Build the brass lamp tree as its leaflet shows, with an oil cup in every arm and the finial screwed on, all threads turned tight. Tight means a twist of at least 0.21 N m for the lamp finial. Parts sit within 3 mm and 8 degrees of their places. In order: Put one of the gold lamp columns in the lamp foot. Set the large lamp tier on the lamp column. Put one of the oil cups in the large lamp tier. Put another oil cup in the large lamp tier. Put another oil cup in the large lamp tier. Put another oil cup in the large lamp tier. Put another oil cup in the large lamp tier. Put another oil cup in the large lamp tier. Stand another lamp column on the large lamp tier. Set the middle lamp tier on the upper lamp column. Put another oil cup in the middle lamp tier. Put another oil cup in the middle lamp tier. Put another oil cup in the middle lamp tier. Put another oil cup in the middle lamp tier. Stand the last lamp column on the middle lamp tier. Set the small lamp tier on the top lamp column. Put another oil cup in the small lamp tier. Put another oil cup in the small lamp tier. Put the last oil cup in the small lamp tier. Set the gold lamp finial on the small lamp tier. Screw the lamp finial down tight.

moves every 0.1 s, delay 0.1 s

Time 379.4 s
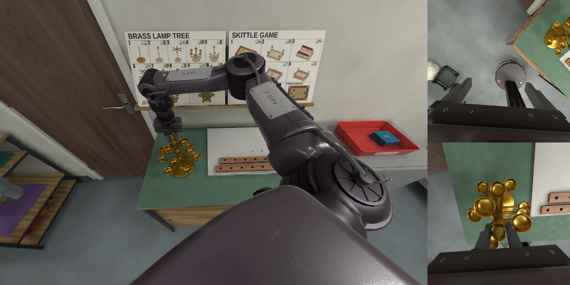C550 R453629360500600500600500506029e522542340 L399565264500600500578500563110e406493188 E461550

hold
hold
hold
hold
hold
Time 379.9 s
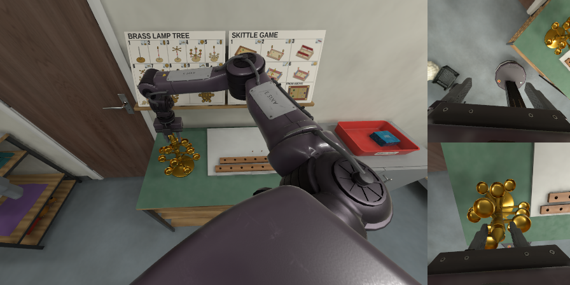C550 R453630360500600500600500505044e522542340 L399565264500600500578500563110e406493188 E461550

R501496498
R501486498e497490498
R502475498500499500500e497479496
R505464496500495500500e502469494
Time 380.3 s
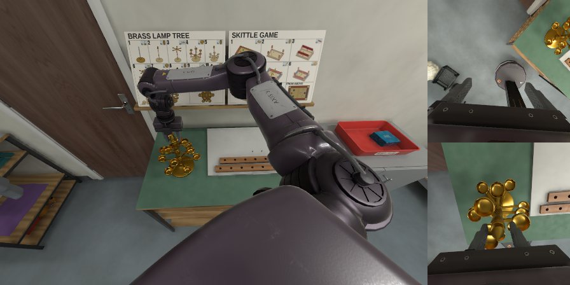C550 R453626360500600500600500505044e522537339 L399565264500600500578500563110e406493188 E461550

R512459492500490500500e510465494
R524463486500486500500e523466495
R534475480500485500500e533477498
R538494477500486500500e536491501
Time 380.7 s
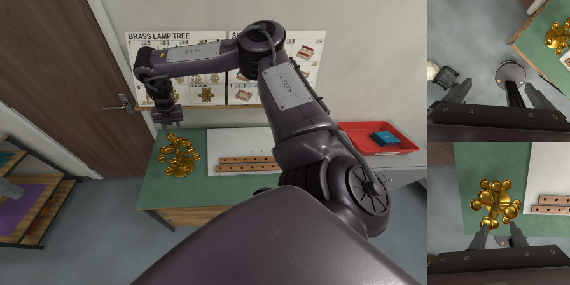C550 R460610356500600500598500522044e534523337 L399565264500600500578500563110e406493188 E461550

R536509479500488500500
R527515484499491499500
R516513490499494499500
R507507495500497500500
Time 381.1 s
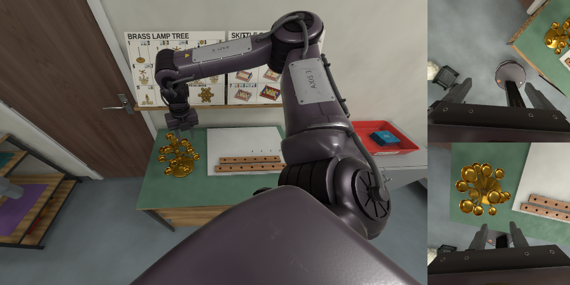C550 R472613348500600500593500537044e543524338 L399565264500600500578500563110e405493188 E461550

R502502497
hold
hold
hold
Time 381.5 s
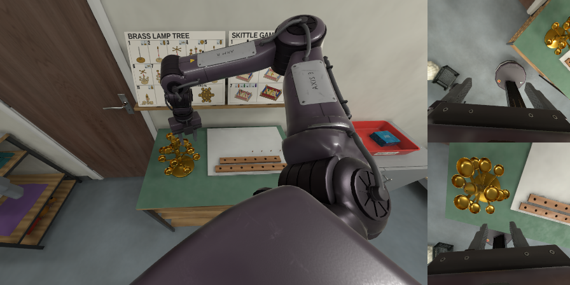C550 R474615347500600500592500539044e546525339 L399565264500600500578500563110e406493188 E461550

hold
hold
hold
hold
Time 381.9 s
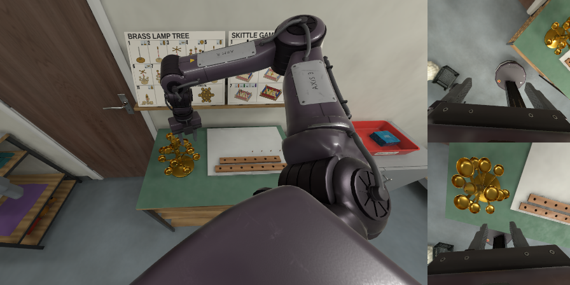C550 R474615347500600500592500539044e545525339 L399565264500600500578500563110e406493188 E461550

hold
hold
R501499499
hold
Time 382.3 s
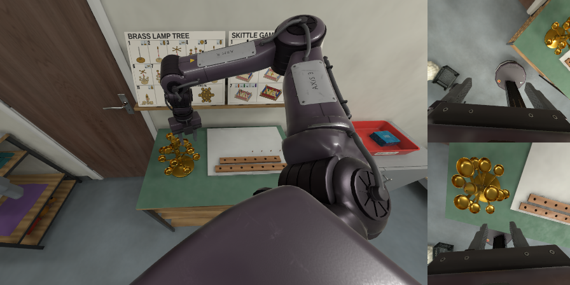C550 R474615347500600500592500539044e545525339 L399565264500600500578500563110e406493188 E461550

done
